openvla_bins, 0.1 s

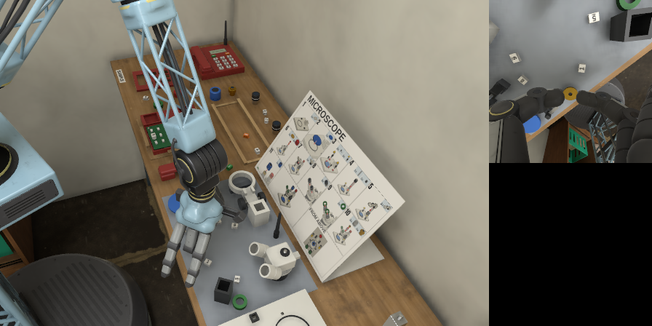R -101 186 1002, -5 69 72, -41 65 -64, 16, tips 0 -21 158, 30 122 159, 0 18 161, -30 124 157. Base. Camera 933, 5 -69 -72

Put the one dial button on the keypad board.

130 136 129 128 130 129 27 128 128 128 128 128 128 128 128 128 128 128 128 128 128 128
